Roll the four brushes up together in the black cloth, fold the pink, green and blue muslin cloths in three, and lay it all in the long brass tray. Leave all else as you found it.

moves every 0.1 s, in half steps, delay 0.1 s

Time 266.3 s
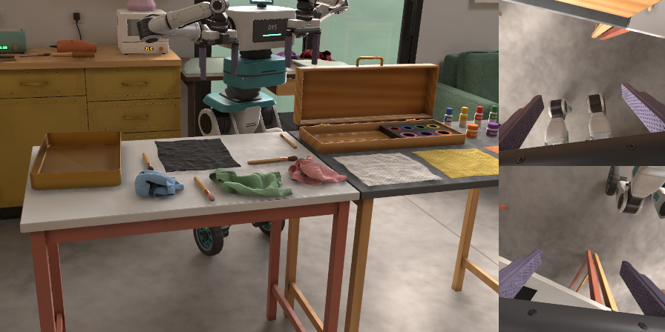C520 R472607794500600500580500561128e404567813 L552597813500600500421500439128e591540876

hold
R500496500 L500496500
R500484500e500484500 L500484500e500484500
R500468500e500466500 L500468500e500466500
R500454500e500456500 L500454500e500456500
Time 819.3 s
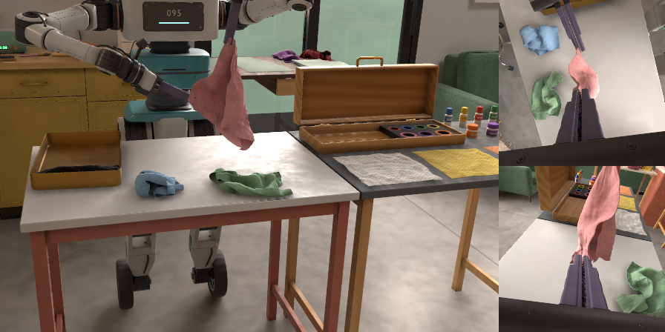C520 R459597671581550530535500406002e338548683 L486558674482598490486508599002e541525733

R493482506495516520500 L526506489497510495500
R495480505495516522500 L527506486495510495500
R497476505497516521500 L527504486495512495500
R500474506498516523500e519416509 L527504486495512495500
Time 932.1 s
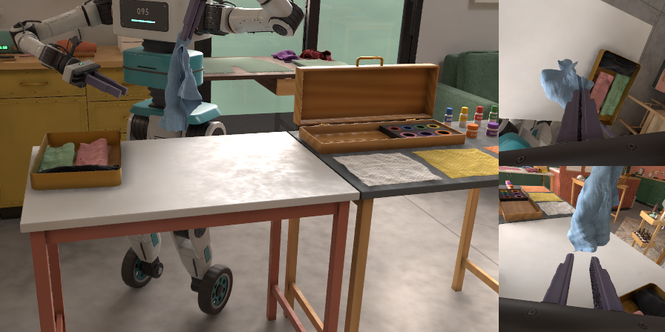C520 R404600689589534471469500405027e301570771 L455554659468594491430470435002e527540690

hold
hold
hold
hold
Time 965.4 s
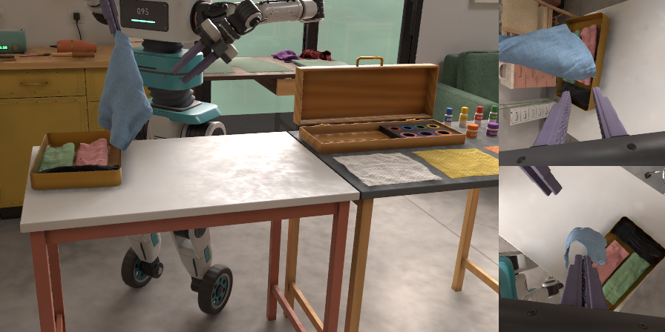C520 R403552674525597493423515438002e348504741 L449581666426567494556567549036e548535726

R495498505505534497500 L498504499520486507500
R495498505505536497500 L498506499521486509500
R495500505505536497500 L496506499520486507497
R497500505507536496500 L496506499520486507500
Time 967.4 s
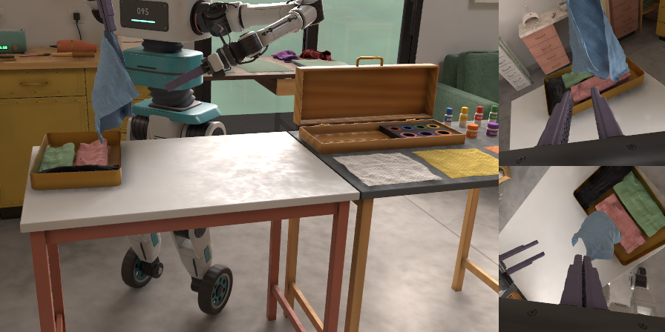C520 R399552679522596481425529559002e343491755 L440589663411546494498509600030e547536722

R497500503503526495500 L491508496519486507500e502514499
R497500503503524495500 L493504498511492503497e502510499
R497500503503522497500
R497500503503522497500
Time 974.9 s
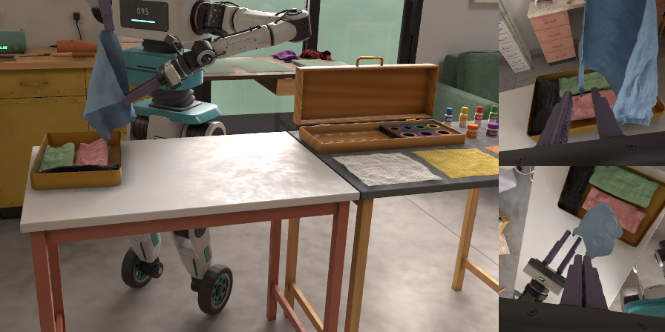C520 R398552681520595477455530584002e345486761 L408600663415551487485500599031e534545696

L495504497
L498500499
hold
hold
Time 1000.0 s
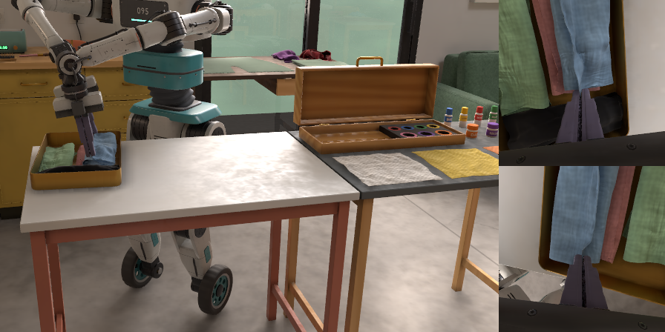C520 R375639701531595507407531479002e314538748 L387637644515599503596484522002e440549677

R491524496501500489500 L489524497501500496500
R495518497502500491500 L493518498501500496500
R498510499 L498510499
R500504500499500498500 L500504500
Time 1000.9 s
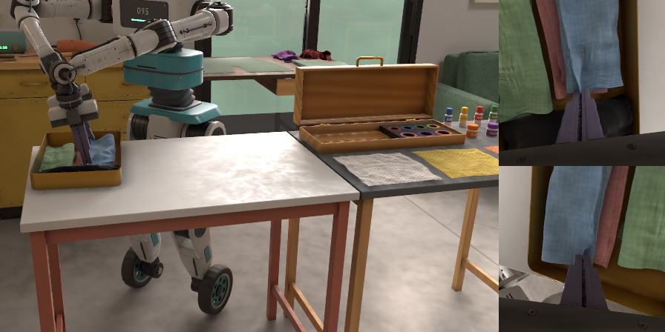C520 R373643700537593508410538480002e312544749 L386641643518598504596482522002e434554680

R500500500500500500500
hold
hold
hold
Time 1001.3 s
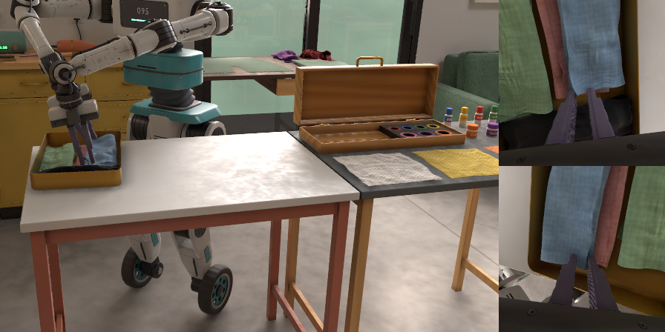C520 R373643700537593508410538480018e312544749 L386641643518598504596482522018e434554680

hold
hold
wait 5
R500496500498500507500 L499498498499500504500
R498494501498500515500 L498494499498500509500
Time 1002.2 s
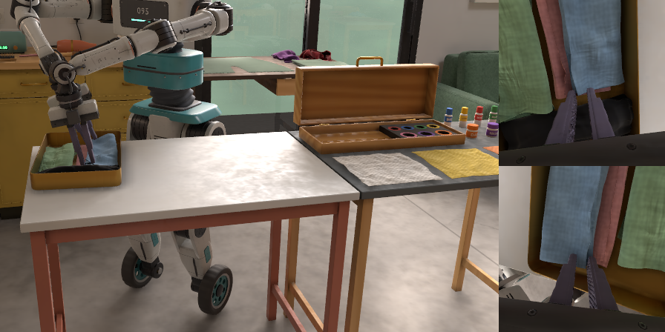C520 R373643700535593508409536480018e312542749 L385641643517598503596483522018e435554679

R498490499496500518500 L498488499499500511500e535474483
R498486499496500518500 L498486501499500511500e531468484
R496482499497500511500 L496482499498500507500e518480489
R494482500 L496480499e507486494
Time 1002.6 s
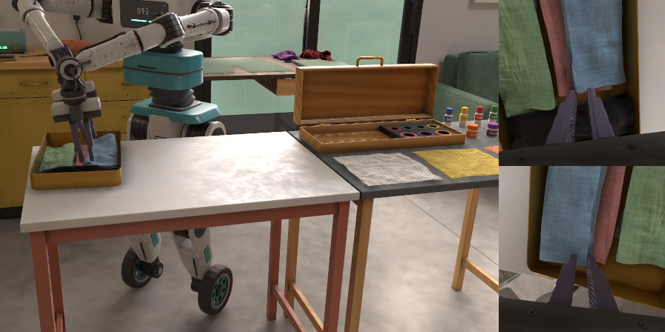C520 R372639700523597505405524479018e316535746 L385638643510600502597490522018e441549676

R494480500 L496478499
R498474501500500500504 L498474499500500500504
R502464499498500509500e514460498 L500466500501500504500
R504456501496500518508 L504456501500500506508
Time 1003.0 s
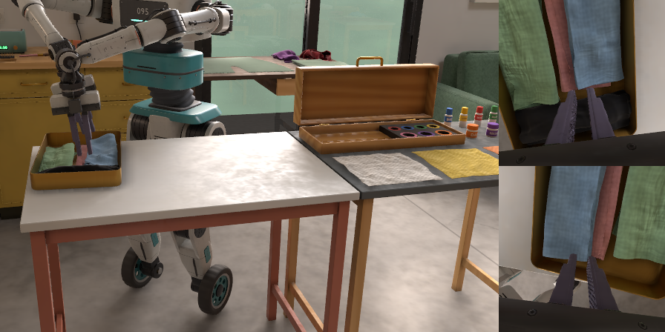C520 R372632700519598504404520479018e316530747 L384631643508600502597492522018e443545675

R509444502497500521500 L511444501498500509500
R511434503497500521504 L513434503498500509512
R516422504495500520500 L516422504498500509500
R516422504494500518500 L516422504498500509500e547448496
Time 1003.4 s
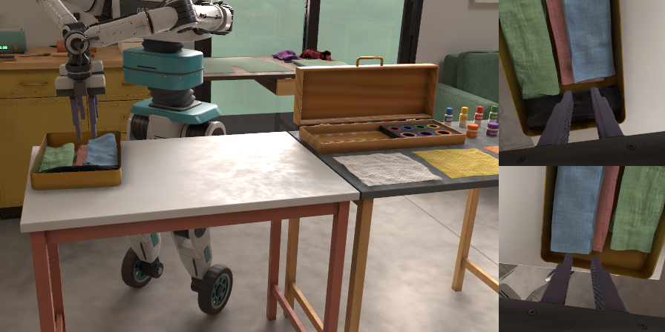C520 R375617701503600500402503479030e324516747 L387616643501600500598499522030e453535672

R511450503499500511500 L511450503
R504486501501500504500
hold
hold
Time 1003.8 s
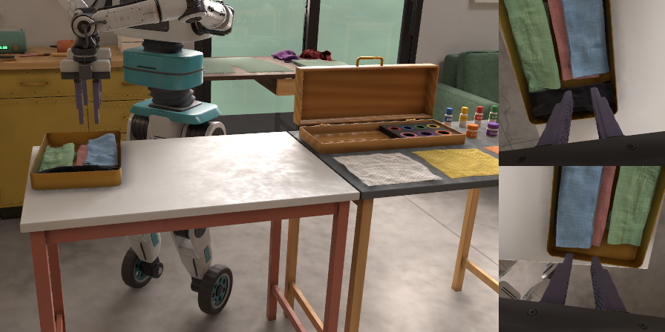C520 R375613701500600500402500479030e327511747 L388612644500600500598500522030e457531672

R510484499499496498507 L515486502501498502507
R520466499498494499514 L532470502499496504514
R528456497498494499500 L542460503500494506500
R532454498498494499522 L545458505500494506513
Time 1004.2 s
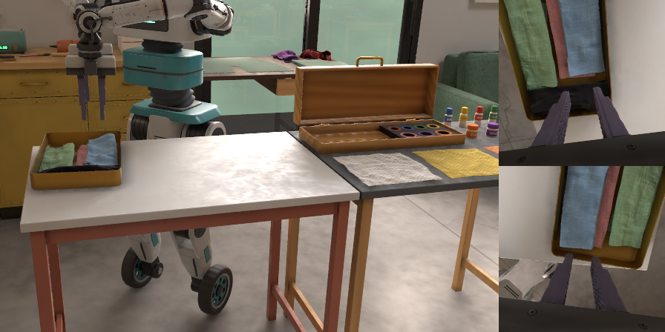C520 R379607701501600499403501475038e328509748 L394606644497600499597503524044e465528672

R534450497497494497500 L549456506499494504500
R537446498497494497507e518474506 L551452505499494504508e562470508
R539442498499494498500 L553448506499494504500
R539442498499494498507 L555448506501494504507
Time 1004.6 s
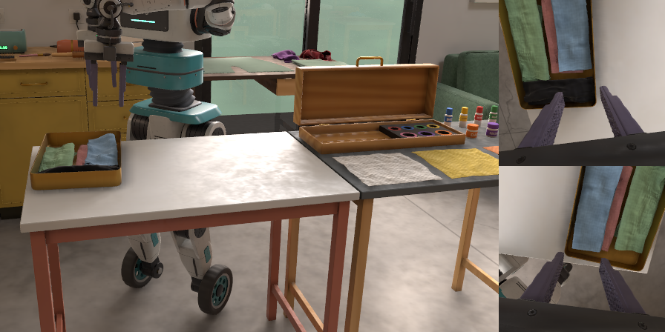C520 R387595700503600497404502471059e332504749 L405595645493600497595508529059e480521673

R536444497497494497500 L555450504501494504500
R536446497497494497507 L553450505499494504507
R534448497498494499500 L549452506499494504500
R532452498498494499507 L549458504501494504507
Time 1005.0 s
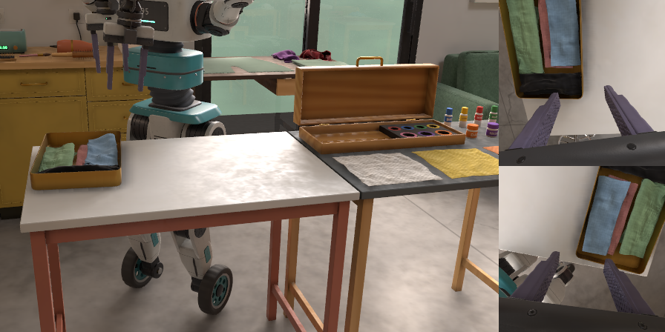C520 R395583699505600495406503466073e336500750 L417584646489599496594512533073e494519677

R528458497499494498500 L542462503501494504500e542490520
R524464498499494496500 L532468504499494504500
R515480500 L519482501
R504494499 L506494500
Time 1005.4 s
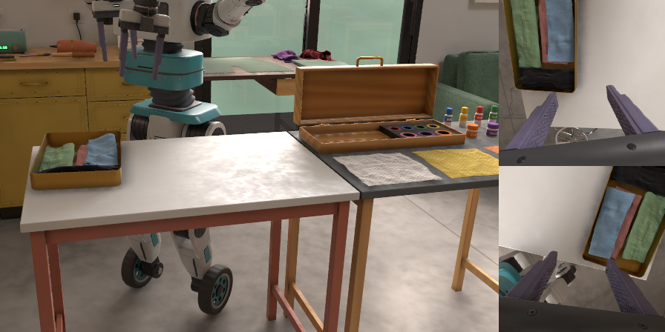C520 R401575699507600495407504463080e339498750 L424578647486599496592515537080e502518680

L500500500
hold
hold
hold
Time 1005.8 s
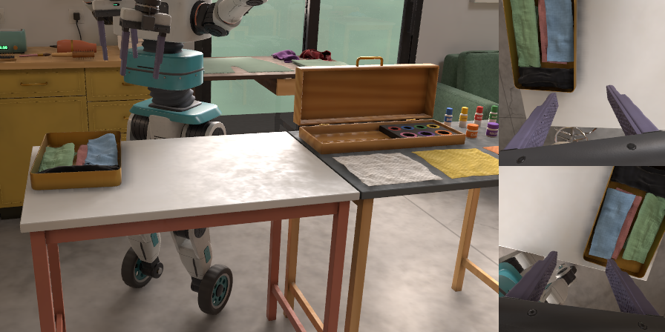C520 R401575699507600495407504463080e339498750 L424578647486599496592515537080e502518680

hold
hold
hold
hold
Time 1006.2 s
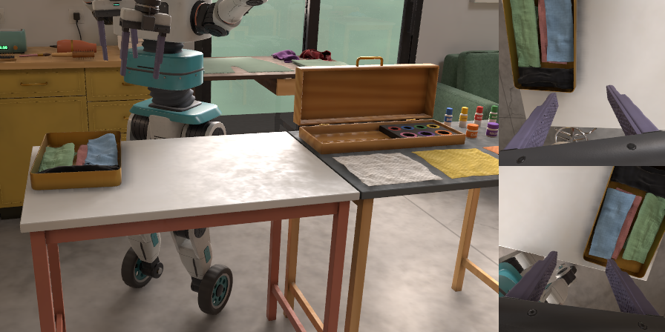C520 R400575699507600495407504463080e339499750 L424578647486599496592514537080e502518680

hold
hold
hold
hold
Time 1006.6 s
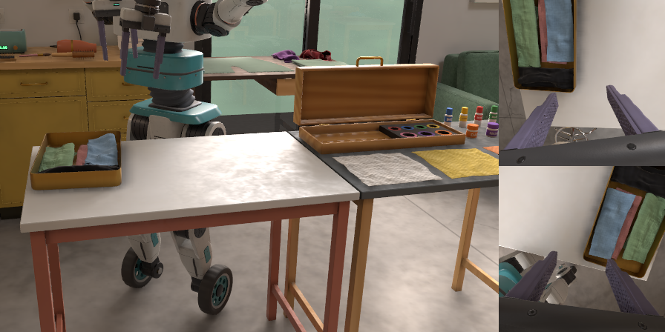C520 R400575699507600495407504463080e339499750 L424578647486599496592514537080e502518680

done
